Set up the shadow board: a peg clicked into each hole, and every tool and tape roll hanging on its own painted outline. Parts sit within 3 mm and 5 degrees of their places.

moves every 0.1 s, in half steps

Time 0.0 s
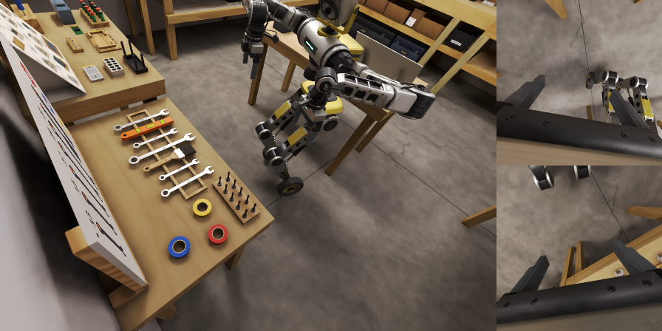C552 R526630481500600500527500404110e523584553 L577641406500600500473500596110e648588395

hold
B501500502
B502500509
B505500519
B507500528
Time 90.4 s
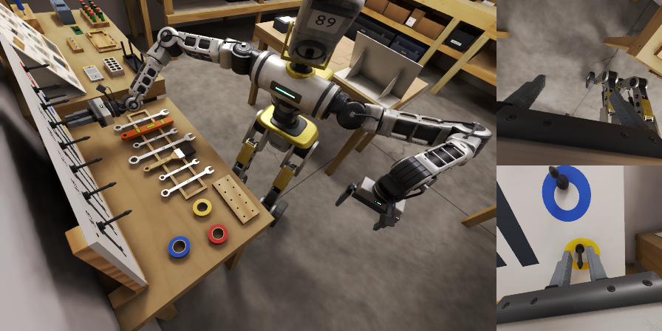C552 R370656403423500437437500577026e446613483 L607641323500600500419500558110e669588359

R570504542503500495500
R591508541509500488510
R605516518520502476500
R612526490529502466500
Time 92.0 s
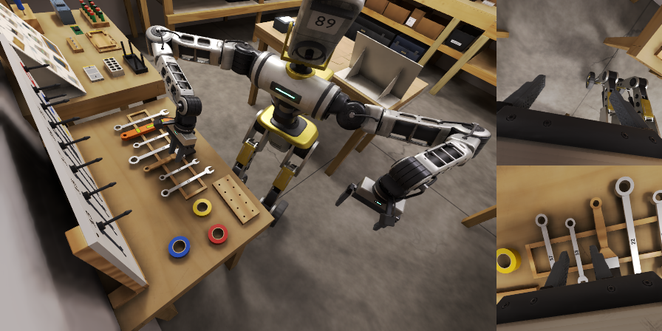C552 R463670384475595480437500577036e442603459 L607641323500600500419500558110e669589359

R531516491509500488500
R511506499
hold
hold
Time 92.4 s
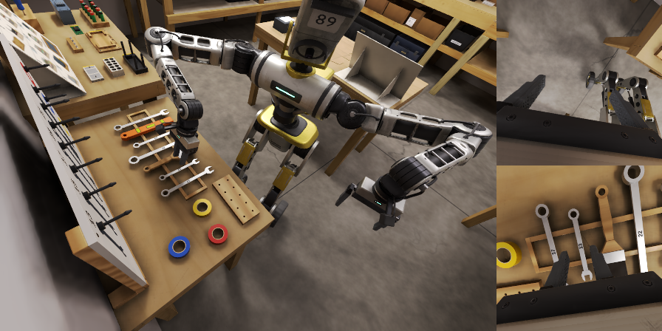C552 R465672384478596482437500577036e442602454 L607641323500600500419500558110e669588359

R500516500506500491500
R500534500514500483500
R501554502523500473500
R503564503527500465500
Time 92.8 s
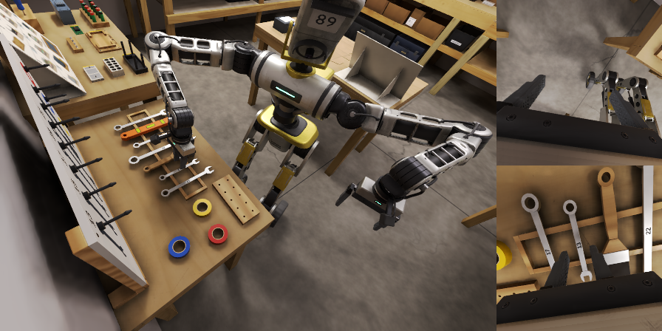C552 R465680384493600494437500577036e443604452 L607641323500600500419500558110e669588359

R503562503518502476500
R502548500
R500530500500500500500
R500514500500500500464
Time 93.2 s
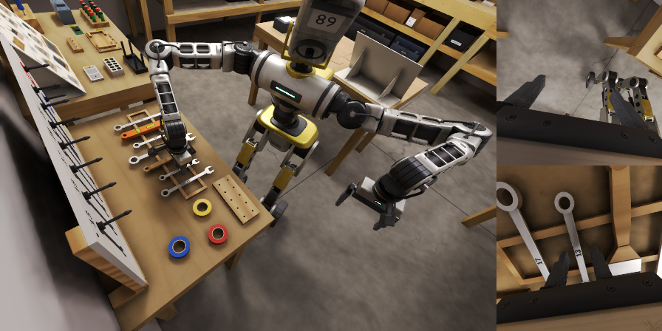C552 R466689384500600500437500578036e443609448 L607641323500600500419500558110e669588359

R500504500500500500500
hold
hold
R500496500
R501480496498500501500
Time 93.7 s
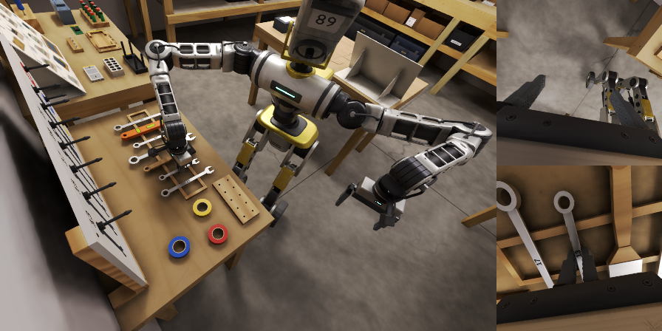C552 R466689384500600500437500578011e443610448 L607641323500600500419500558110e669588359

R499460487494500507500
R492446457485500521500
R488438425473500535500
R489436403465500541500
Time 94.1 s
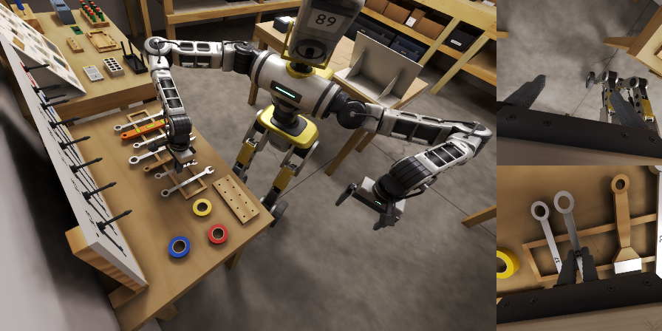C552 R464679375486598489437500578011e444605445 L607641323500600500419500558110e669588359

R489434392462500544500
R493430385462500546500
R499426380462500546500e536474414
R503422379462500546500
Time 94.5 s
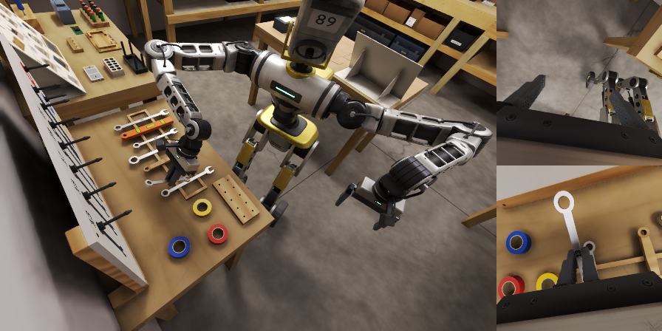C552 R463664351455582463437501578011e449601430 L607641323500600500419500558110e669588359

R506420382464500547500
R510416385464500547500
R511414387462500546500
R509414395462500546500
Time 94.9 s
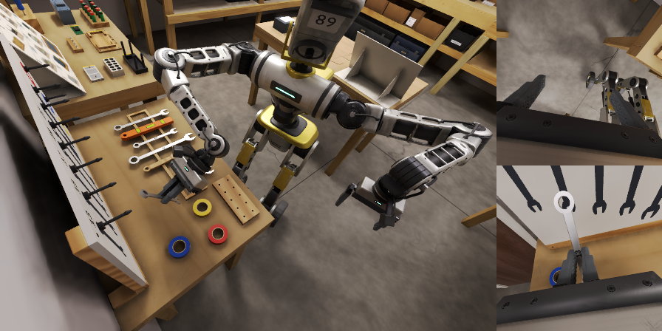C552 R465646326433550445437500578011e461598412 L607641323500600500419500558110e669588359

R509414403462500546500
R509418414464500547500
R504426425467500543500
R493448443476500529500
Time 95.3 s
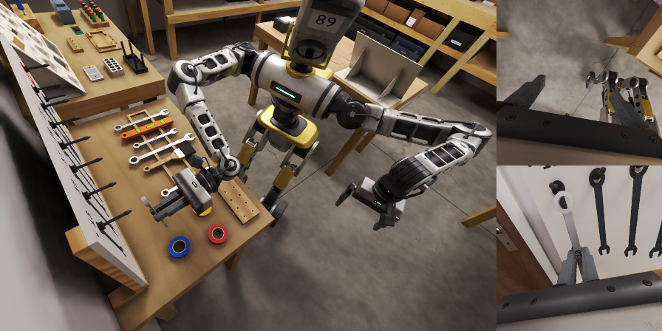C552 R467629307423509437437501578011e475598399 L607641323500600500419500558110e669588359

R484474463488500516500e527502482
R485492484496500507500e512498493
R495498495e502500499
hold
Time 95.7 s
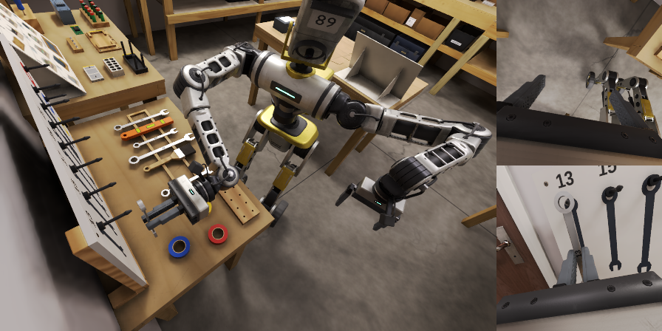C552 R465625302423500437437500577011e478598397 L607641323500600500419500558110e669588359

hold
hold
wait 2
R500502502
hold
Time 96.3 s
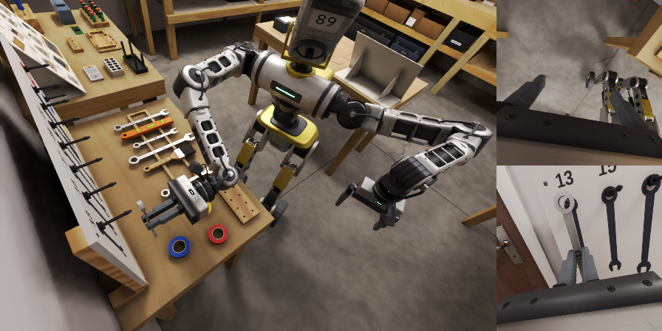C552 R465625302422500437437500578011e478599397 L607641323500600500419500558110e669588359

hold
hold
R489498493501500502500
R479498486503500503500
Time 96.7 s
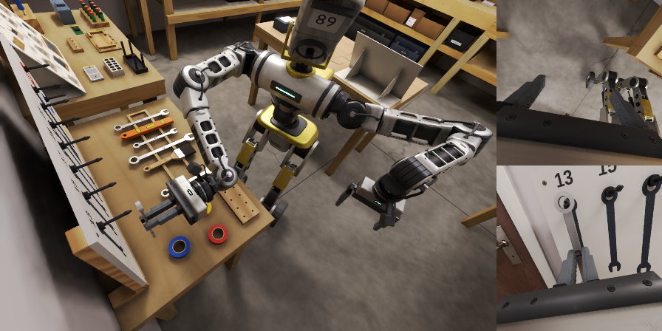C552 R463625301422500437437499578011e478599397 L607641323500600500419500558110e669588359

R472500479
R469500474
R471502474
R475502477
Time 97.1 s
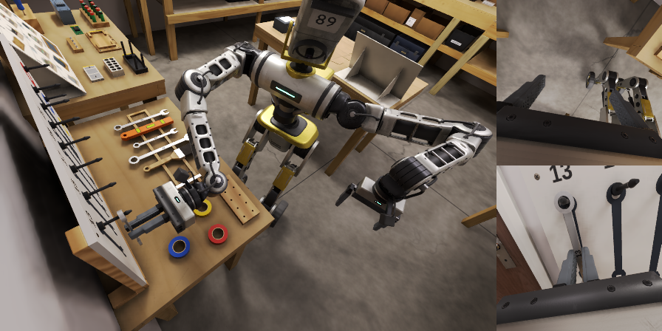C552 R457626296422500437437498578011e479601396 L607641323500600500419500558110e669588359

R483504486
R490502491
hold
R500500500
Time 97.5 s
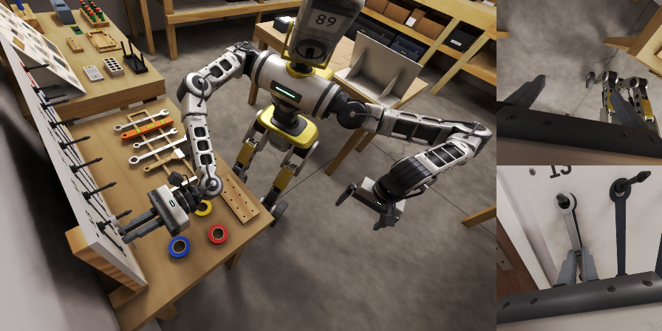C552 R455626295422500437437498578011e480603395 L607641323500600500419500558110e669588359

hold
hold
R500500500500500500518
hold
hold
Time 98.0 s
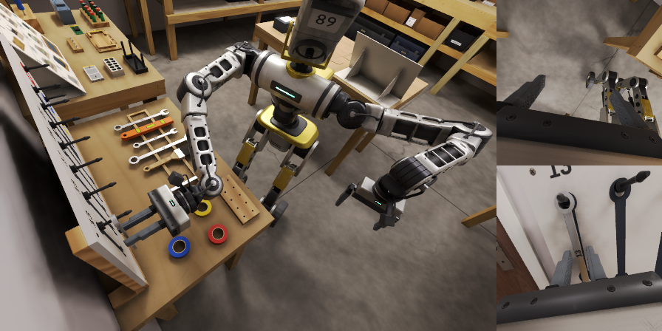C552 R455626295422500437437498578029e480603395 L607641323500600500419500558110e669588359

hold
R503500503
R522500518
R542502539
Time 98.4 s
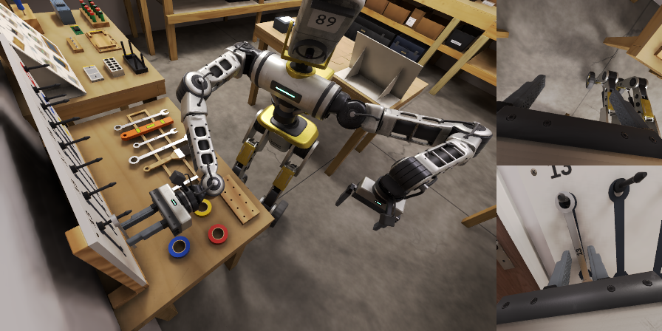C552 R457626296422500437437498578029e480602396 L607641323500600500419500558110e669588359

R552510566505500495500e470468523
R548522588509500490508
R521538608515502479500
R492554617522502470500
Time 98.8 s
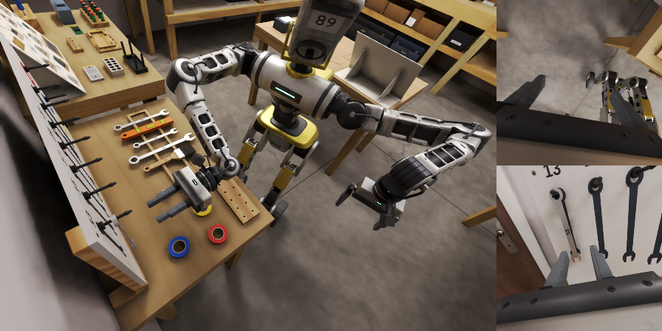C552 R466631314423510437437499577037e470596403 L607641323499600500419500558110e669588359

R470560622526500469500
R460558622526500469500e424490590
R453554622524502471500e430490600
R451550624524502471500e435492614
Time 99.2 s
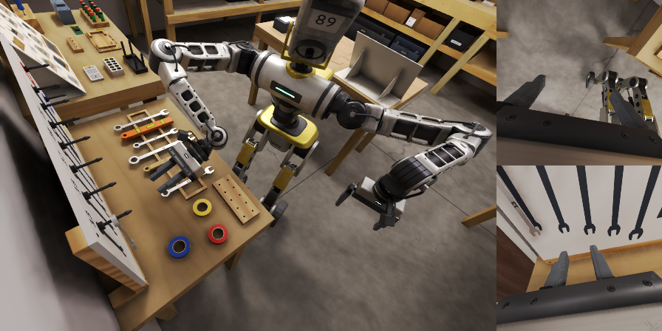C552 R459643340428538441436499577037e454594422 L607641323499600500419500558110e669588359

R449546623521502472500e443498624
R447542623521502472500e455500631
R447542623521500472500
R449540623521500472500
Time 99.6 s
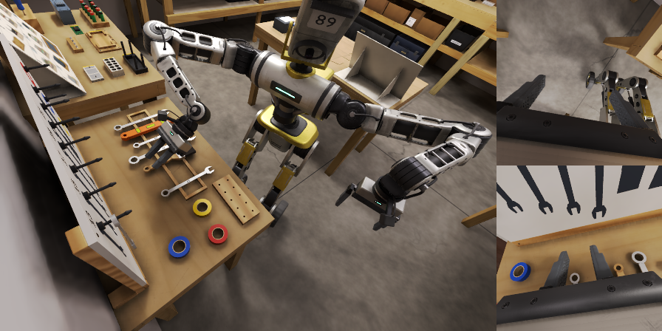C552 R448652366438560449436500577037e444594450 L607641323499600500419500558110e669588359

R451540624523500475500
R453538624523502473500
R457540625524502471500
R463540627524500469500
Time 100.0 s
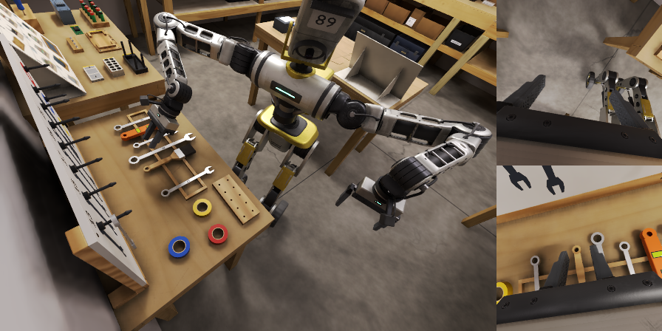C552 R438660393452579461437500577037e446600482 L607641323499600500419500558110e669588359

R468544628526500469500
R474544621526500469500
R482540590520500476500
R490534557512500484500
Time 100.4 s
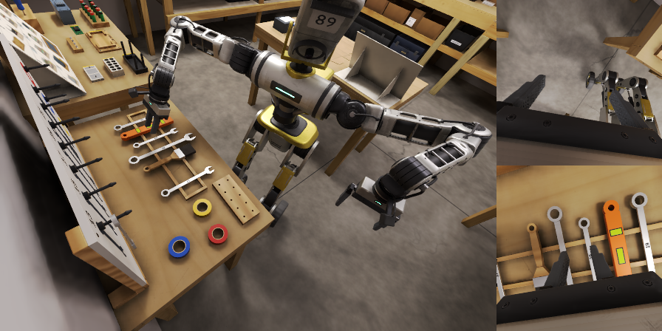C552 R432669417471592475437501577037e455608502 L607641323499600500419500558110e669588359

R495522528508500494500
hold
hold
hold
